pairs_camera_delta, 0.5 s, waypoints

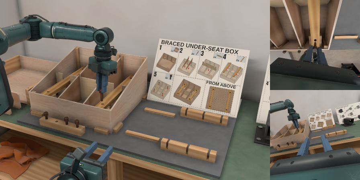R -95 167 888, 41 -39 82, 91 19 -36, 40. L -132 -6 1243, -8 93 37, 78 29 -56, 16. Base. Camera 723, 1 -90 -44

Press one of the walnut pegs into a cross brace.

R: position x=+0 y=+0 z=+0 | L: position x=+1 y=+6 z=+4 rotation rx=+0.1 ry=+0.0 rz=-0.2 grip=-16 | base forward=+0 left=+0 turn_left=+0.0
